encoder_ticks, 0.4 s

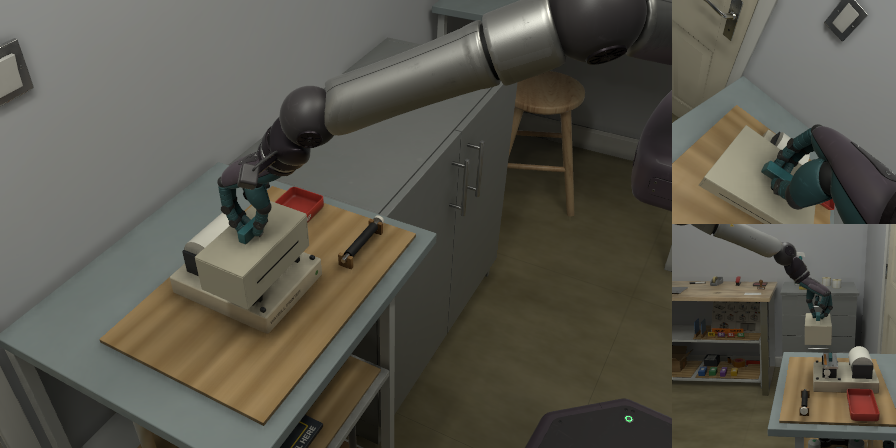R joints -66 70 -45 61 24 33 36, 597 454 1068, 0 0 -100, 100 6 0, 9, tips 16 34 125, 24 58 126, 6 58 125, -10 43 56, -22 42 51. Torso joints 883. Camera -15 1057 1732, 47 -63 -62, -82 -57 -5
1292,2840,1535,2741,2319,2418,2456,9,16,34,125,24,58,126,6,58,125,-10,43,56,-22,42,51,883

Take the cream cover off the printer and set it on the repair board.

1234,2965,1494,2594,2309,2487,2615,0,16,48,120,22,50,123,6,51,122,-10,43,56,-22,42,51,883
